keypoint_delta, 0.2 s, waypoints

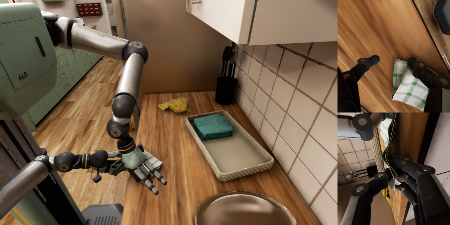R -203 591 535, 92 29 26, -28 96 -6, 1, tips 0 -9 146, 23 4 147, 0 10 149, -23 1 146. L -123 586 428, 26 94 -20, -74 33 58, 47, tips 0 33 145, 23 -101 130, 0 -32 147, -23 -100 132. Base. Camera 1524, -2 55 84, 100 4 0

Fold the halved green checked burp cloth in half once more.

R498501502499503500502495500t500506497i500498499m500492497r500500500 L499503500498501502505498498t500505501i500499499m500500500r500497497 B500500500
